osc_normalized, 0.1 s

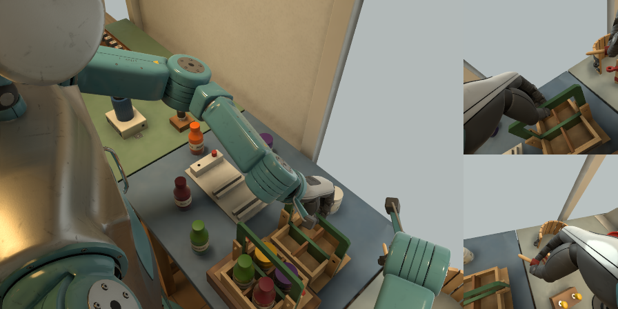R 538 -259 190, 0 48 -88, 82 -50 -27, 3, tips 16 33 124, 16 59 125, 7 45 63. L 494 -100 156, 10 -19 -98, -97 -25 -5, 3, tips 15 -39 123, 20 -57 125, 4 -57 125. Base. Camera 125 -383 831, 32 58 -75, 89 -47 1

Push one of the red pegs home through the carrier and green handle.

[-0.043, 0.011, -0.041, 0.050, 0.035, -0.080, 1.00, 0.000, 0.000, 0.000, 0.000, 0.000, 0.000, 0.000, 0.000, 0.000, 0.000, 0.000, 0.000, 0.000, 0.000, 0.000, 1.00, 0.000, 0.000, 0.000, 0.000, 0.000, 0.000, 0.000, 0.000, 0.000, 0.000, 0.000, 0.000]
